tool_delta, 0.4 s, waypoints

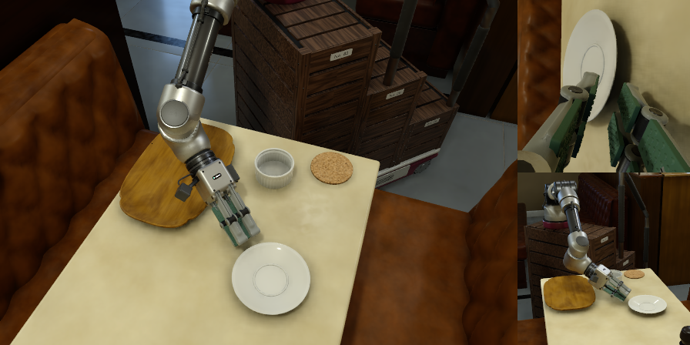R -31 723 463, 52 51 -69, -30 86 40, 22. Camera 764, 0 76 65, 100 0 0

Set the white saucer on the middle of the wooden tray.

R500494525
